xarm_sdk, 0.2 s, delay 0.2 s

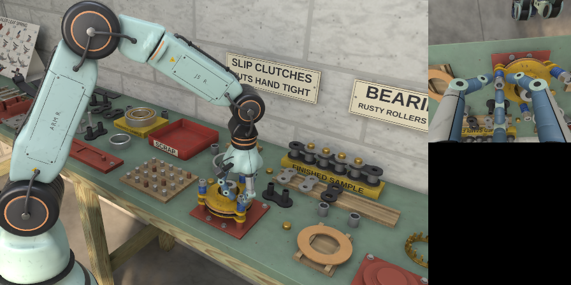R 335 -286 113, 0 0 -100, 56 83 0, 27, tips 0 -22 147, 19 10 147, -18 11 146. Base. Camera -337 -685 707, 71 51 -49, 59 -81 0
arm.set_servo_cartesian([335.2, -286.3, 113.3, -179.7, 0.0, 145.9])
arm.set_gripper_position(162)
arm.move_thumb(0.0, -21.9, 146.7)
arm.move_index(18.7, 10.3, 146.7)
arm.move_middle(-18.3, 10.8, 146.0)
base.move(0.0, 0.0, 0.0)

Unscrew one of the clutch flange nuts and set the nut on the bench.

arm.set_servo_cartesian([335.2, -286.4, 113.2, -179.7, 0.0, 91.2])
arm.set_gripper_position(164)
arm.move_thumb(0.0, -21.5, 147.1)
arm.move_index(18.9, 11.0, 147.0)
arm.move_middle(-18.5, 11.1, 145.9)
